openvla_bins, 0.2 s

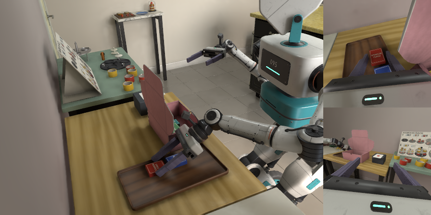R 199 -253 1480, -74 44 -51, -65 -24 72, 128. L -14 205 959, -76 64 14, -23 -47 86, 68. Base. Camera 673, -8 -87 -49

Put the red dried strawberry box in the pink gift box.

128 128 128 128 128 128 255 128 128 128 128 128 128 129 128 128 128
